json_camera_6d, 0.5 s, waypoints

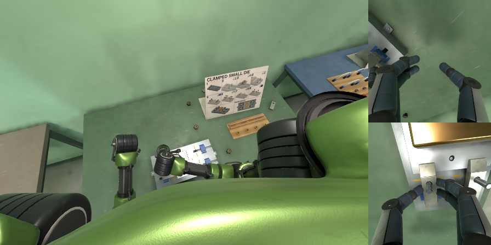R -100 212 768, 1 46 89, 29 85 -44, 21, tips 0 -20 144, 12 19 146, -12 19 146. L -289 153 732, 0 44 90, -90 -39 19, 40, tips 0 29 146, 12 -28 147, -12 -28 147. Base. Camera 856, 0 -43 -90
{"right": {"position": [-0.100, 0.212, 0.768], "rotation": [0.957, -0.260, 0.130, 0.291, 0.847, -0.445], "gripper": 0.021, "thumb": [0.000, -0.020, 0.144], "index": [0.012, 0.019, 0.146], "middle": [-0.012, 0.019, 0.146]}, "left": {"position": [-0.289, 0.153, 0.732], "rotation": [-0.432, 0.812, -0.393, -0.902, -0.386, 0.193], "gripper": 0.040, "thumb": [0.000, 0.029, 0.146], "index": [0.012, -0.028, 0.147], "middle": [-0.012, -0.028, 0.147]}, "base": [0.000, 0.000, 0.000]}

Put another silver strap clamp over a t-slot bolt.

{"right": {"position": [-0.101, 0.211, 0.769], "rotation": [0.957, -0.260, 0.130, 0.291, 0.847, -0.445], "gripper": 0.031, "thumb": [0.000, -0.025, 0.145], "index": [0.012, 0.025, 0.147], "middle": [-0.012, 0.025, 0.146]}, "left": {"position": [-0.289, 0.153, 0.732], "rotation": [-0.432, 0.811, -0.394, -0.902, -0.387, 0.192], "gripper": 0.040, "thumb": [0.000, 0.029, 0.146], "index": [0.012, -0.028, 0.146], "middle": [-0.012, -0.028, 0.147]}, "base": [0.000, 0.000, 0.000]}
